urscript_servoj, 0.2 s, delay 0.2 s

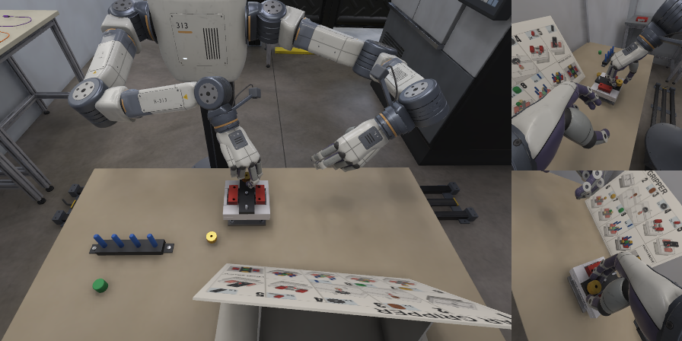R joints 75 5 -75 91 48 -78 47, 536 143 95, 0 -1 -100, 82 57 -1, 28, tips 15 25 124, 24 67 126, 7 68 126, -10 42 57, -22 41 51. L joints 69 63 -57 76 124 -86 -21, 531 334 167, -41 -41 -82, -71 71 0, 47, tips 15 -16 124, 23 -78 125, 6 -78 125, -10 -40 66, -21 -39 60. Torso joints 626. Camera 980 152 607, -67 2 -74, 2 100 1
servoj([1.3118, 0.0847, -1.3168, 1.5894, 0.8398, -1.3643, 0.8248]) # right
rq_move(181) # right
set_thumb([0.015, 0.025, 0.124]) # right
set_index([0.024, 0.067, 0.126]) # right
set_middle([0.007, 0.068, 0.126]) # right
set_ring([-0.010, 0.042, 0.057]) # right
set_little([-0.022, 0.041, 0.051]) # right
servoj([1.2121, 1.1060, -0.9917, 1.3194, 2.1649, -1.4993, -0.3690]) # left
rq_move(130) # left
set_thumb([0.015, -0.016, 0.124]) # left
set_index([0.023, -0.078, 0.125]) # left
set_middle([0.006, -0.078, 0.125]) # left
set_ring([-0.010, -0.040, 0.066]) # left
set_little([-0.021, -0.039, 0.060]) # left
set_torso([0.626])

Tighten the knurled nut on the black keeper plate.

servoj([1.3702, 0.1344, -1.3341, 1.3872, 1.4583, -1.1038, -0.2025]) # right
rq_move(175) # right
set_thumb([0.015, 0.024, 0.125]) # right
set_index([0.024, 0.069, 0.126]) # right
set_middle([0.007, 0.070, 0.125]) # right
set_ring([-0.011, 0.041, 0.063]) # right
set_little([-0.022, 0.040, 0.057]) # right
servoj([1.2113, 1.1055, -0.9921, 1.3181, 2.1646, -1.4992, -0.3705]) # left
rq_move(129) # left
set_index([0.023, -0.078, 0.126]) # left
set_ring([-0.010, -0.040, 0.065]) # left
